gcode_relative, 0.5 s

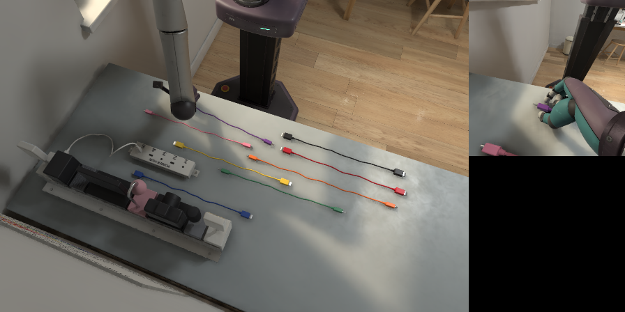R 392 -161 797, -5 -54 -84, -100 8 0, 12, tips 15 28 124, 15 65 125, 6 44 74, -10 40 66, -21 39 59. Base. Camera 969 316 1797, -39 -17 -90, -37 93 -1

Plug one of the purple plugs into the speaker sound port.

G91 G1 X-0.1 Y-0.3 Z-1.0 A0.0 B0.0 C0.0 S3.7
M100 (thumb) 0.5 5.5 -0.1
M100 (index) 1.6 -5.1 0.0
